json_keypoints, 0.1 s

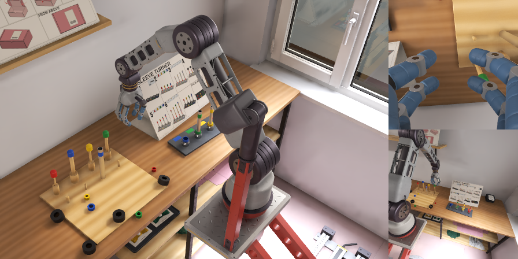R 817 -7 257, 0 -1 -100, 9 100 -1, 36, tips 18 -26 147, 18 26 146, -18 25 146, -18 -26 146. Base. Camera -217 962 1425, 45 -61 -65, -77 -64 6
{"arm": {"points": [816.7, -5.8, 376.5, 814.2, -34.7, 256.8, 819.1, 20.9, 256.3], "thumb": [18.3, -26.0, 146.5], "index": [18.4, 25.8, 146.5], "middle": [-18.4, 25.5, 146.3], "ring": [-18.4, -26.2, 146.4]}, "base": [0.0, 0.0, 0.000]}

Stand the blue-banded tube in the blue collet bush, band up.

{"arm": {"points": [831.9, 48.2, 378.5, 829.6, 19.7, 258.7, 834.6, 75.5, 258.4], "thumb": [18.1, -25.4, 146.5], "index": [18.4, 25.1, 146.4], "middle": [-18.4, 25.1, 146.4], "ring": [-18.4, -26.3, 146.4]}, "base": [0.0, -0.1, 0.000]}
